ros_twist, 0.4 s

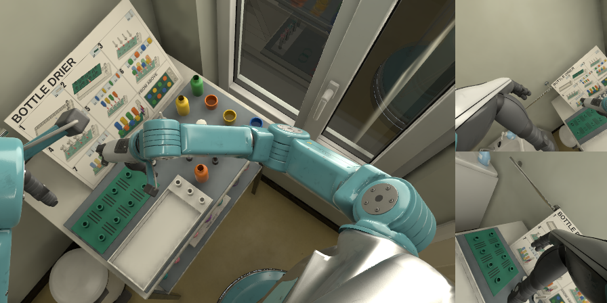R 553 -130 187, 0 0 -100, 96 27 0, 96, tips 15 -12 123, 21 105 124, 4 106 125. L 514 11 578, 0 0 -100, -100 1 0, 96, tips 15 12 123, 21 -105 124, 4 -106 125. Base. Camera 216 -3 1035, 18 -31 -93, -85 -53 1

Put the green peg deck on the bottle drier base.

right_twist: {linear: {x: -0.001, y: -0.003, z: -0.163}, angular: {x: 0.00, y: 0.00, z: 0.00}}
right_gripper: {position: 0.068}
right_thumb: {thumb_x: 0.001, thumb_y: 0.043, thumb_z: 0.001}
right_index: {index_x: 0.000, index_y: -0.043, index_z: 0.001}
right_middle: {middle_x: 0.000, middle_y: -0.041, middle_z: 0.000}
left_twist: {linear: {x: 0.041, y: 0.006, z: -0.187}, angular: {x: 0.00, y: -0.01, z: -0.15}}
left_gripper: {position: 0.067}
left_thumb: {thumb_x: 0.001, thumb_y: -0.043, thumb_z: 0.001}
left_index: {index_x: 0.000, index_y: 0.043, index_z: 0.001}
left_middle: {middle_x: 0.000, middle_y: 0.041, middle_z: 0.000}
cmd_vel: {linear: {x: 0.000, y: -0.001}, angular: {z: 0.000}}
